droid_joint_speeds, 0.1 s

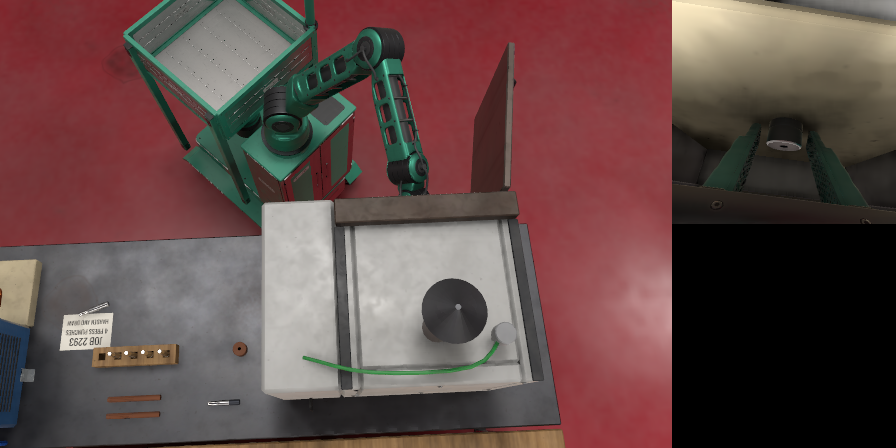R joints 137 -37 111 104 -5 15 43, 960 -252 121, 54 -55 -64, 71 70 0, 57. Camera 1035 -628 1632, -23 24 -94, 74 68 -1

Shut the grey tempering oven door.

[-0.34, 0.15, -0.16, 0.17, 0.14, 0.07, -0.04, 0.56]
